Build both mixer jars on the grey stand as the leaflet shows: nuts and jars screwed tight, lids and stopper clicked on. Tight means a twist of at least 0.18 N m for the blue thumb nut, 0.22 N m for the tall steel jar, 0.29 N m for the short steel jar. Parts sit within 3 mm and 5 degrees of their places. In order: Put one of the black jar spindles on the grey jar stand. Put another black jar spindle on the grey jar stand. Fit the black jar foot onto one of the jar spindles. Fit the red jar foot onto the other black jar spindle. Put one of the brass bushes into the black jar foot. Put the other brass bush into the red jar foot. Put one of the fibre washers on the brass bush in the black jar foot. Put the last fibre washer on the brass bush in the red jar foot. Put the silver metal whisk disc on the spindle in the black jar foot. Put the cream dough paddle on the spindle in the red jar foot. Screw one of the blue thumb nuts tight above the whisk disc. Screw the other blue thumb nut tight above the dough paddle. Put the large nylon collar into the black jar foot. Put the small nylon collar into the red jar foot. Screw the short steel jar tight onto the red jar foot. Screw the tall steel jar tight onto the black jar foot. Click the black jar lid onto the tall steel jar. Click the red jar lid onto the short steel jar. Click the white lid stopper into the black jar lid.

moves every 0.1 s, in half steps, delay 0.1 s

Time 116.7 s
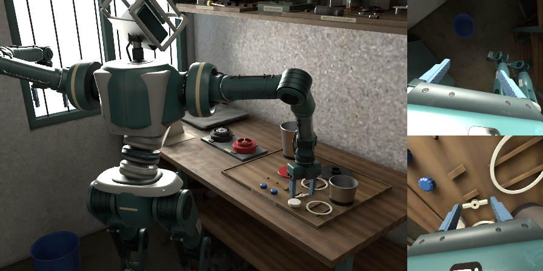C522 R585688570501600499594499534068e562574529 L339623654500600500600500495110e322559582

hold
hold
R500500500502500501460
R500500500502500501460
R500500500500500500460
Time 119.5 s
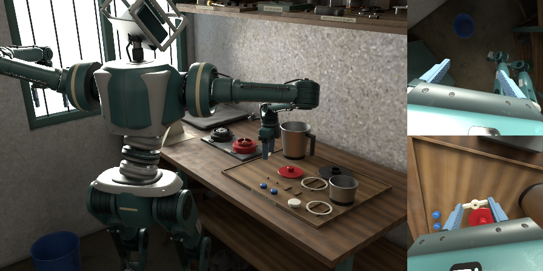C522 R560673633500600499544500590057e579592566 L339623654500600500600500495110e322559582

R460494597502466501500
R462494598503468500500e496522601
R462494598501468498500e489518603
R463494600501468498500
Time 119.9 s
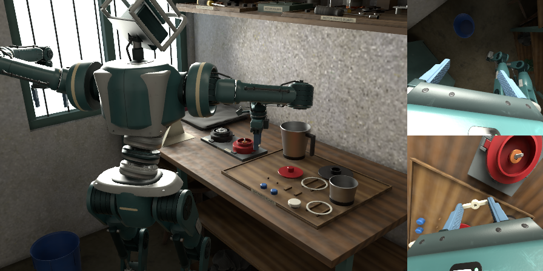C522 R552672654500600500521500598057e578597587 L339623654500600500600500495110e322559582

R462498596500468500500
R464498590502470501500
R470498574502476501500
R479498553501482498500
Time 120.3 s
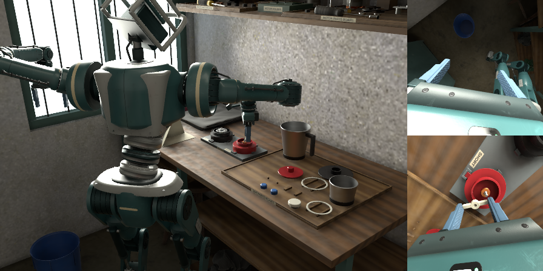C522 R544672673500600499499501600057e572601606 L339623654500600500600500495110e322559582

R490498528501490498500
R498500509
hold
hold
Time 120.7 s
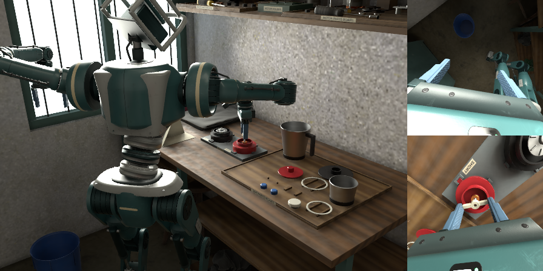C522 R543672677500600500495500600057e571602609 L339623654500600500600500495110e322559582

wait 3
R500504500
R502506501499492502500
R500504500499476502500
R500504500500466500500
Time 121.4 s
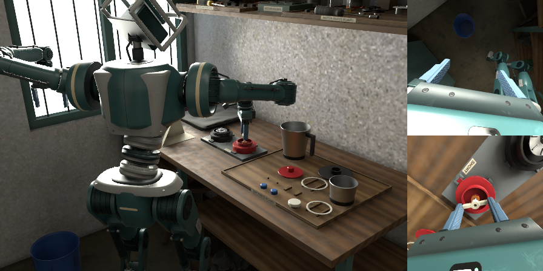C522 R543672677500600499490501600057e571602609 L339623654500600500600500495110e322559582

R500504500501464498500
R500504500500464500500
R500504500500462500500
R500506500500462500500
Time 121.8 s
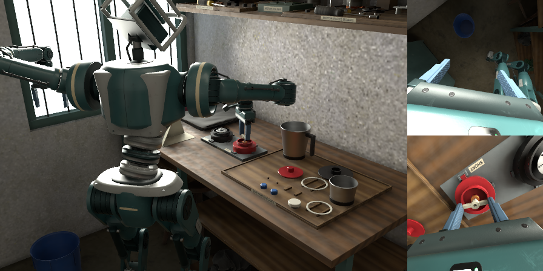C522 R543673677500600499464500593057e571602609 L339623654500600500600500495110e322559582

R500508500500464500500
R500510500500472500500
R500510500500484500500
R500510500500492500500
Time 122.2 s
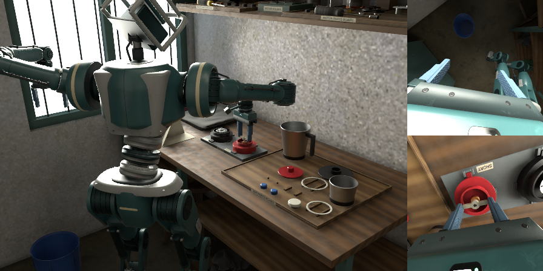C522 R543675677500600499443501582057e570603610 L339623654500600500600500495110e322559582

R500510500
R500508500
R500506500
hold
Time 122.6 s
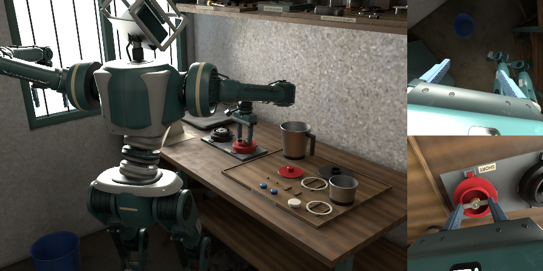C522 R543677677500600499441501581057e570603610 L339623654500600500600500495110e322559582

hold
hold
R500500500500500500510
R500500500500500500507
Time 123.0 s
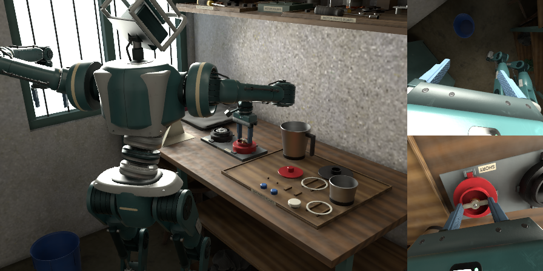C522 R543677677500600499441501581062e570604610 L339623654500600500600500495110e322559582

hold
hold
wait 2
R500488500
R500476494500502500476
